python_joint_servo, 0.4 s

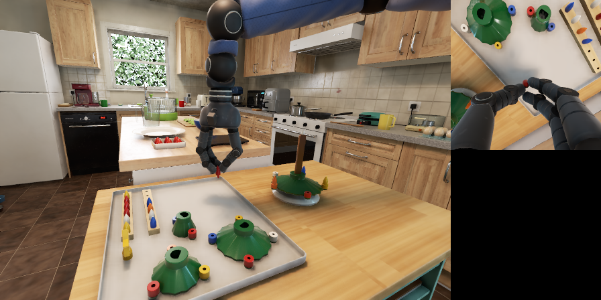R joints 109 27 -115 100 -72 13 132, 787 -119 120, 1 -1 -100, 87 49 0, 0, tips 0 -12 176, 15 13 179, -15 4 175. Torso joints 663. Base. Camera 370 261 318, 69 -67 -26, -69 -72 3
arm.servo_j([1.909, 0.476, -2.015, 1.745, -1.250, 0.229, 2.299])
arm.gripper.move(0.000)
arm.move_thumb(0.000, -0.012, 0.176)
arm.move_index(0.015, 0.013, 0.179)
arm.move_middle(-0.015, 0.004, 0.175)
torso.move(0.663)
base.move(0.000, 0.000, 0.000)

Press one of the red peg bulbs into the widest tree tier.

arm.servo_j([1.955, 0.628, -2.038, 1.950, -1.270, 0.198, 2.376])
arm.move_thumb(0.000, -0.006, 0.172)
arm.move_index(0.015, 0.002, 0.174)
